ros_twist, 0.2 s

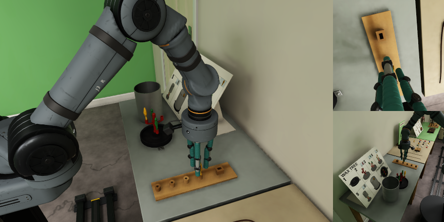R 510 -23 845, -1 -1 -100, 49 -87 0, 33. Base. Camera 308 -492 1389, 20 82 -54, 96 -28 -7

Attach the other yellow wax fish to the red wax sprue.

twist: {linear: {x: 0.000, y: 0.000, z: -0.005}, angular: {x: 0.00, y: 0.00, z: 0.00}}
gripper: {position: 0.033}
cmd_vel: {linear: {x: 0.000, y: 0.000}, angular: {z: 0.00}}
